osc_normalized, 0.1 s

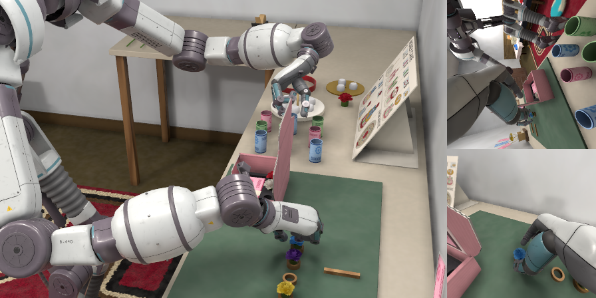R 760 -169 58, -1 48 -88, 99 11 5, 28, tips 21 25 153, 22 91 155, 9 55 93. L 687 230 180, 35 -74 -58, 91 42 0, 17, tips 22 -32 153, 23 -84 155, 9 -54 93. Base. Camera 872 -1222 900, -23 84 -50, 97 25 -2

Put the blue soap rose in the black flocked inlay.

[0.000, 0.009, -0.022, 0.000, 0.000, 0.000, 0.54, 0.000, 0.000, 0.000, 0.000, 0.000, 0.000, 0.000, 0.000, 0.000, 0.000, 0.000, 0.000, 0.000, 0.000, 0.000, 0.72, 0.000, 0.000, 0.000, 0.000, 0.000, 0.000, 0.000, 0.000, 0.000, 0.000, 0.000, 0.000]
